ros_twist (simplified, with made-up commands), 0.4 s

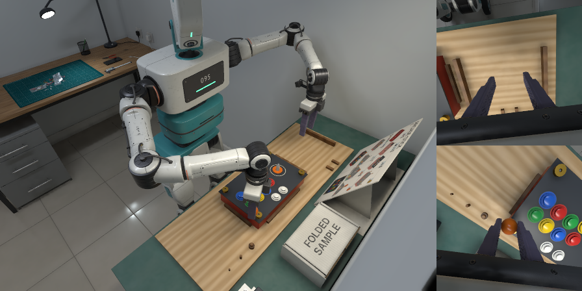R 514 -157 916, 0 -1 -100, -45 89 0, 33. L 423 341 920, 0 0 -100, 1 100 0, 60. Base. Camera 813 -588 1681, -54 51 -67, 72 70 -4

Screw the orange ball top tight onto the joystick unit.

right_twist: {linear: {x: -0.063, y: 0.232, z: 0.030}, angular: {x: 0.01, y: -0.01, z: 0.46}}
right_gripper: {position: 0.028}
left_twist: {linear: {x: 0.000, y: 0.000, z: 0.000}, angular: {x: 0.00, y: 0.00, z: 0.00}}
left_gripper: {position: 0.060}
cmd_vel: {linear: {x: 0.000, y: 0.000}, angular: {z: 0.000}}
